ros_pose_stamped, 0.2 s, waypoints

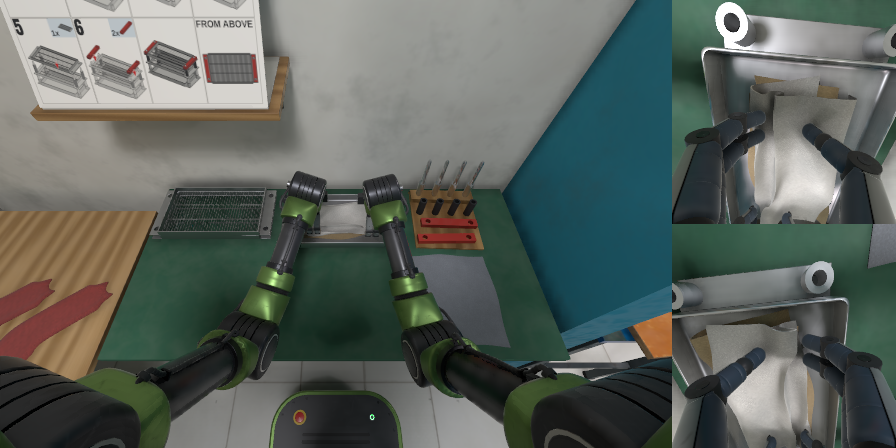R 623 -106 833, -1 0 -100, -100 1 1, 40, tips 0 -29 145, 12 28 147, -12 28 146. L 633 64 833, 0 0 -100, 100 -1 0, 40, tips 0 29 146, 12 -28 146, -12 -28 146. Base. Head 0 55. Camera 107 0 1573, 57 0 -82, 0 -100 0
right_pose: {position: {x: 0.6228, y: -0.1057, z: 0.8335}, orientation: {x: 0.703, y: -0.711, z: -0.002, w: 0.003}}
right_gripper: {position: 0.0398}
right_thumb: {thumb_x: 0.0000, thumb_y: -0.0292, thumb_z: 0.1454}
right_index: {index_x: 0.0115, index_y: 0.0277, index_z: 0.1466}
right_middle: {middle_x: -0.0115, middle_y: 0.0278, middle_z: 0.1464}
left_pose: {position: {x: 0.6328, y: 0.0640, z: 0.8327}, orientation: {x: -0.711, y: -0.704, z: 0.000, w: 0.000}}
left_gripper: {position: 0.0400}
left_thumb: {thumb_x: 0.0000, thumb_y: 0.0290, thumb_z: 0.1458}
left_index: {index_x: 0.0115, index_y: -0.0281, index_z: 0.1463}
left_middle: {middle_x: -0.0115, middle_y: -0.0281, middle_z: 0.1464}
base: {forward: 0.0000, left: 0.0000, turn_left: 0.000}
head: {pan: -0.001, tilt: 0.959}

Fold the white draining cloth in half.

right_pose: {position: {x: 0.6225, y: -0.1058, z: 0.8283}, orientation: {x: 0.703, y: -0.711, z: -0.001, w: 0.003}}
right_thumb: {thumb_x: 0.0000, thumb_y: -0.0291, thumb_z: 0.1456}
right_index: {index_x: 0.0115, index_y: 0.0278, index_z: 0.1465}
right_middle: {middle_x: -0.0115, middle_y: 0.0277, middle_z: 0.1467}
left_pose: {position: {x: 0.6336, y: 0.0639, z: 0.8276}, orientation: {x: -0.711, y: -0.704, z: 0.000, w: -0.001}}
left_gripper: {position: 0.0407}
left_thumb: {thumb_x: 0.0000, thumb_y: 0.0300, thumb_z: 0.1456}
left_index: {index_x: 0.0115, index_y: -0.0290, index_z: 0.1466}
left_middle: {middle_x: -0.0115, middle_y: -0.0287, middle_z: 0.1466}
base: {forward: 0.0000, left: 0.0002, turn_left: 0.000}
